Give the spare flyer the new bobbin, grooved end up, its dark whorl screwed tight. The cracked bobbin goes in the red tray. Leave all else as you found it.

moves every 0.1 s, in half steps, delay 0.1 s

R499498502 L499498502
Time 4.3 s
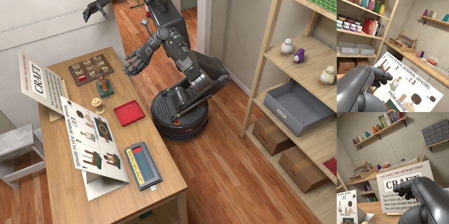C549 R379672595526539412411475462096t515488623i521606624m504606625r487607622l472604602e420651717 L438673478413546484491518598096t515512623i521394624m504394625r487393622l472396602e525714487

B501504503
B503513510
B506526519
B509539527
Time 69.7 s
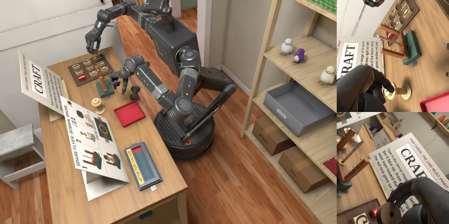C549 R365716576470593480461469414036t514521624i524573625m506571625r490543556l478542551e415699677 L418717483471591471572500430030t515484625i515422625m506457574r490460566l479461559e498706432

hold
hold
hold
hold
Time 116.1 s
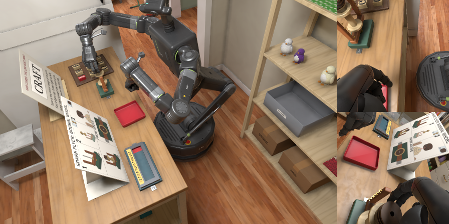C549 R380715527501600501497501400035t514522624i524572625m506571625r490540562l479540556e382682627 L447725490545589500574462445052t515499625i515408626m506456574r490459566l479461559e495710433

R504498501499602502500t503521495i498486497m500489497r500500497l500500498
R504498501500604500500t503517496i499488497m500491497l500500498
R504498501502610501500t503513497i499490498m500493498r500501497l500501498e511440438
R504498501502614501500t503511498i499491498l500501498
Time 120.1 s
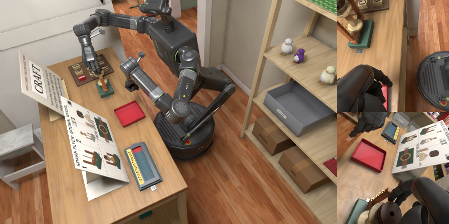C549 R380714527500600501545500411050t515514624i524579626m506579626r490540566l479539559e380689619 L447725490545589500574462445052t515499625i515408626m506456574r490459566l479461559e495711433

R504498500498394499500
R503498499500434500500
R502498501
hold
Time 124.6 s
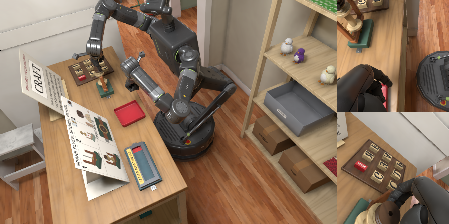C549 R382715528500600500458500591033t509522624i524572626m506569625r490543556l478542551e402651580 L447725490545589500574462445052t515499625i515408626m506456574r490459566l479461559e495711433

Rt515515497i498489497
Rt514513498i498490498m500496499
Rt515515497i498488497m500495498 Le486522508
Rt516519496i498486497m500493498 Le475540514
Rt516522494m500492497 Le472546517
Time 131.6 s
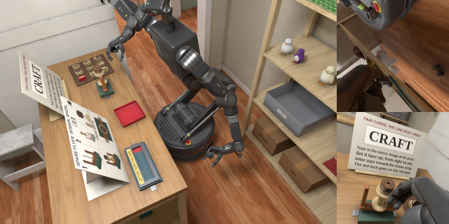C549 R412708530488593467401485495037t515521625i524574626m506572626r490540566l479539559e401644610 L537853446429527435555464425052t515499625i515408626m506456574r490459566l479461559e565765499

R539560420497474490500t500506499i499494499m500496499r500500499
R540558421495474490500t500501500i500499500m500500499r500500499e487526420
R540558423495474490500m500501500r500499500e491530422
R538558422497474490500t500498500r500500501e490536424
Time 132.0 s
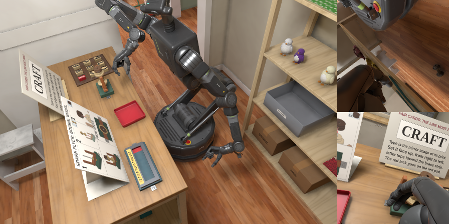C549 R421720514501593464403492477033t515523624i524571626m506571625r490540566l479539559e399649593 L537853446429527435555464425052t515499625i515408626m506456574r490459566l479461559e565765499

R539560420497474490500e490544424
R539560420497474490500e493548427
R537556424497474490500e498548433
R533550429497476492500e499548440
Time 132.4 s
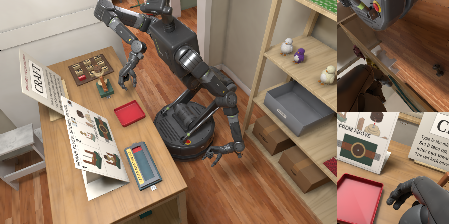C549 R430733498514592464409498460034t515522624i524572626m506572625r490540566l479539559e397658578 L537853446429527435555464425052t515499625i515408626m506456574r490459566l479461559e565765499

R526540443496482494500e501538453
R517528461498488495500
R507512481499494497500
R500504496
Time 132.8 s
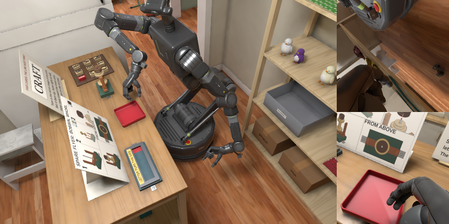C549 R435739489520591465413501451034t515522624i524572626m506572625r490540567l479539559e397664571 L537853446429527435555464425052t515499625i515408626m506456574r490459566l479461559e565765499

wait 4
R499498502
hold
hold
hold
R499514502t500505500i500494499m500495500
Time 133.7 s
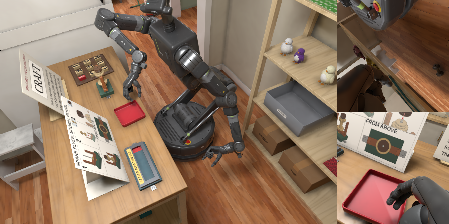C549 R435739489520591465413500451034t515522624i524572626m506572625r490540567l479539559e397664571 L537853446429527435555464425052t515499625i515408626m506456574r490459566l479461559e565765499

R501528503
R500538504i500495500m500495500
R501538503t500503500i500499500r500500499
R499534504t501514496i499493498m500493497r500500497l500501499
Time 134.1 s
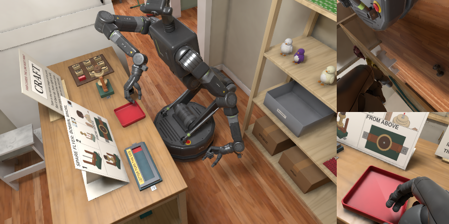C549 R435745489520591465413501451024t515527624i524566625m506566625r490540566l479539559e396669568 L537853446429527435555464425052t515499625i515408626m506456574r490459566l479461559e565765499

R499528502t500501500i500499500m500499500r500500499l500500501e493530491
R497524501t501509498i499495499m500495498r500500499l500500499e490534492
R499524502t499494502i501503501m500503501r500500501l500500501e490538492
R497514501r500500501
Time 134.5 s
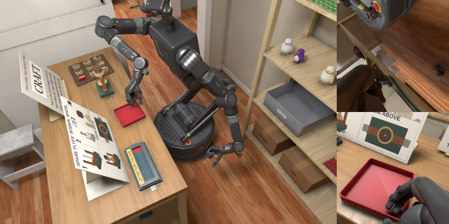C549 R436751489520591465413501451012t516535623i523562625m506562624r490540565l478539559e394676567 L537853446429527435555463425052t515499625i515408626m506456574r490459566l479461559e565765499

hold
Rm500504502
Rm500505502
R497502501m500505503
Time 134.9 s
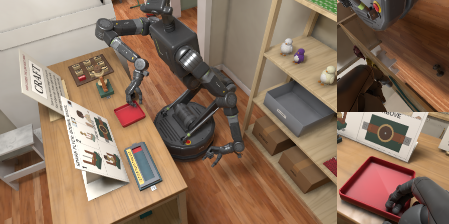C549 R436752489520591465413500451020t515529624i524565625m506562624r490540566l478539560e394676567 L537853446429527435555464425052t515499625i515408626m506456574r490459566l479461559e565765499

Rt500505500i500495500m500499502
hold
Rt500505500i499495500m500497501
Rt500504500i499495500m500497501
Rt500504500i500495500m500497501
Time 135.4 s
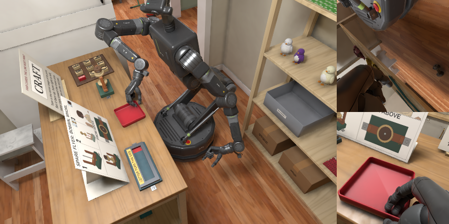C549 R435752489520591464413500451010t515534624i523559625m506559624r490540566l478539560e394676567 L537853446429527435555463425052t515499625i515408626m506456574r490459566l479461559e565765499

R501504503t500504500i500495500m500497501
Ri500495500m500496501
Rt500499500i500495500
Rm500496501
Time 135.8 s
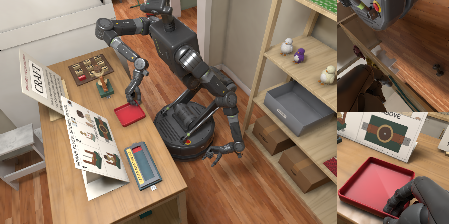C549 R435752489520591464413500451003t515536625i524553626m506555625r490540566l478539560e394676567 L537853446429527435555463425052t515499625i515408626m506456574r490459566l479461559e565765499

Rt500502499m500498500
Rt502517494i498493497m499495497r500500499l501500499
Rt504532486i496486493m499490493r500500497l501500497
Rt506540478i494481489m498485490
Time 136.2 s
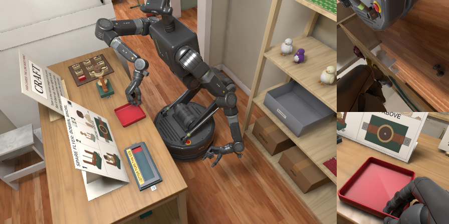C549 R436752489520591465413500451000t515538624i524551625m506551623r490540565l479539559e394677567 L537853446429527435555464425052t515499625i515408626m506456574r490459566l479461559e565765499

Rt505538479r500500497l501500497
Ri494480490r500500497l501500498
Rl501500498
Rr500500497l500500498
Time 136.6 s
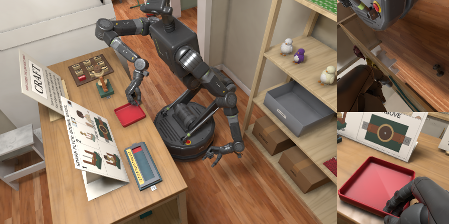C549 R436752489520591464413500451000t515539624i523551625m507551623r490540561l479539555e394677567 L537853446429527435555464425052t515499625i515408626m506456574r490459566l479461559e565765499

hold
Ri495480489r500501497l500500498
R497500501
R497490501l500501498
R497478501
R499462502t504531485i496484492m498488494r499501498
